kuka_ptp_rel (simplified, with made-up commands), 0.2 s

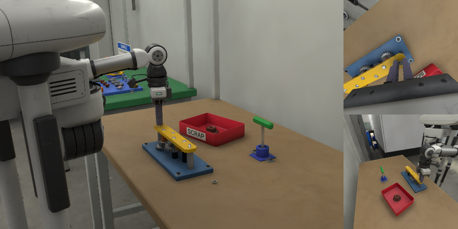R joints -85 98 80 109 79 97 7, 639 235 920, -1 0 -100, 52 85 0, 12. Torso joints 558. Base. Camera -105 -815 1340, 58 76 -30, 79 -62 -5

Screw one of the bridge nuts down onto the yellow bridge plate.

PTP_REL {A1 0.01, A2 -1.27, A3 -0.92, A4 0.33, A5 1.16, A6 0.91, A7 22.77}
GRIP(9.2)
